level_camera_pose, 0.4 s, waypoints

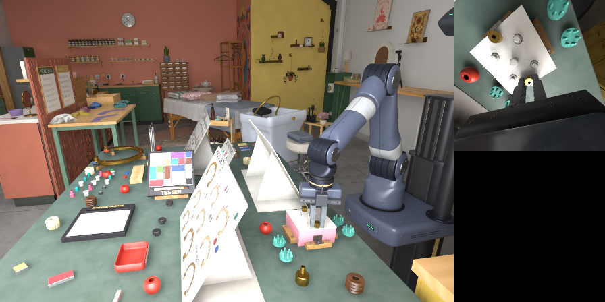R 258 474 733, 0 100 0, 99 0 -16, 17. Base. Camera 547, -1 31 95, 100 3 0
R565618433500600500599500484017 B500500500

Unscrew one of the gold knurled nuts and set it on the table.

R564619433500600500579500562000
